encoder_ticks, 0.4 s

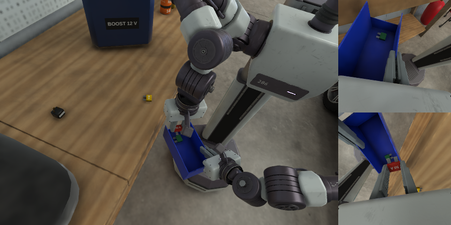R joints -38 138 37 130 -58 19 130, 400 -279 1002, 0 -1 -100, 58 -81 1, 28. L joints 89 4 -110 82 -31 43 -129, 383 -173 918, -57 -58 -58, -71 70 0, 2. Torso joints 702. Camera 711 -260 1512, -57 -11 -81, -37 92 14
1616,3615,2472,3529,1388,2265,3532,28,3057,2096,800,2985,1696,2543,575,2,702

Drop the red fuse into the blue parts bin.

1463,3661,2487,3580,1450,2102,3517,0,3057,2095,801,2986,1696,2541,575,0,703
